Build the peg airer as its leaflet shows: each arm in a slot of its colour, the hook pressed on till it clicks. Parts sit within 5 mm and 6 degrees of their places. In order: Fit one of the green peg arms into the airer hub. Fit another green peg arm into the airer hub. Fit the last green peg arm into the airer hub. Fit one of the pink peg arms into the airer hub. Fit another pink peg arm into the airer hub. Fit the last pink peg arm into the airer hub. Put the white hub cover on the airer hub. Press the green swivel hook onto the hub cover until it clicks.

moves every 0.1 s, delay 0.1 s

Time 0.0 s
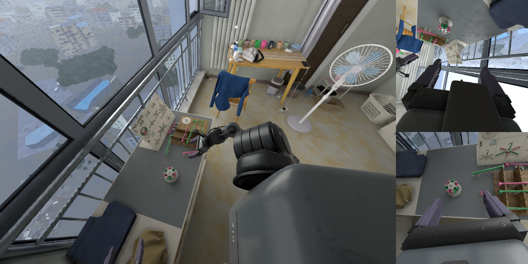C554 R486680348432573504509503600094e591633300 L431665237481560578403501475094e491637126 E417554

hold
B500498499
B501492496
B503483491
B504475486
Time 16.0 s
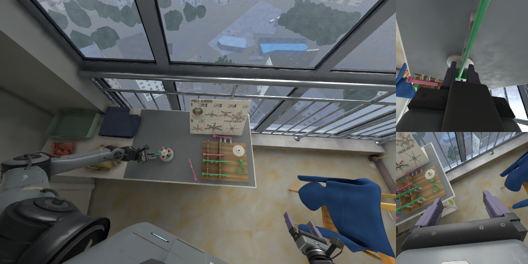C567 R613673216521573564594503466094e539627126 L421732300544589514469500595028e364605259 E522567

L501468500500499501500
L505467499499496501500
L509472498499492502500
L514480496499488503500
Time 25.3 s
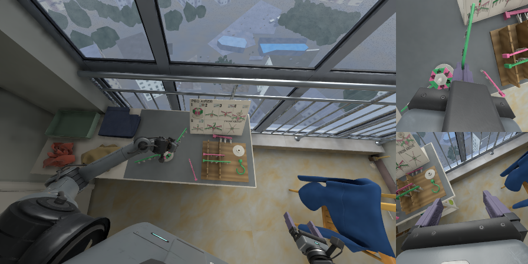C567 R613673216521573564594503466094e539627126 L461705315519592535588500452005e380627252 E522567

L469509523500484500500
L475514518500487500500
L483522512501491500500
L490528507501495500500
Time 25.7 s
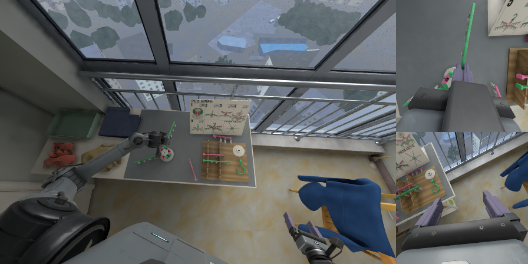C567 R613674216521573564594503466094e539627126 L447709326510592538597500475005e379626251 E522567

L496529503
L500526500500499500500
L500518500
L500511500
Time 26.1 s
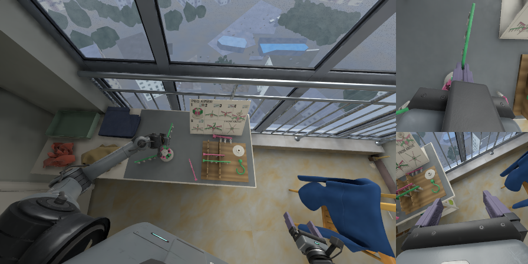C567 R613674216521573564594503466094e539627126 L444721327508592539598500480005e383629251 E522567

hold
L500501499
hold
hold
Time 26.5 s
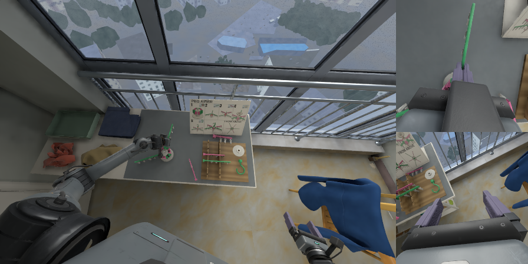C567 R613674216521573564594503466094e539627126 L444724327508592539598500480005e384630251 E522567

L500501501
L500502501
L500503501
L500503500
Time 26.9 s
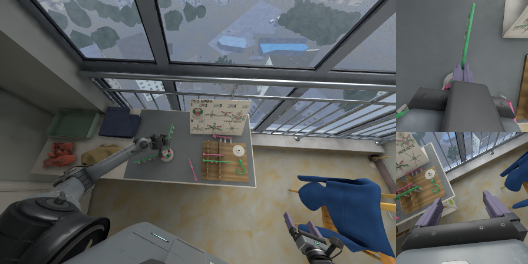C567 R613674216521573564594503466094e539627126 L444725328508592539598500480005e384630251 E522567

L500503500
L500503500
L500505501
L500507501
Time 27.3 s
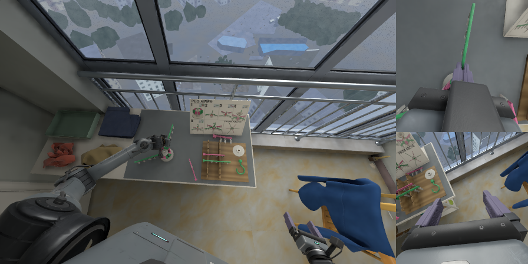C567 R613674216521573564594503466094e539627126 L444726328508592539598500480005e385631251 E522567

L500510500
L500512500
L501512500
L500510500
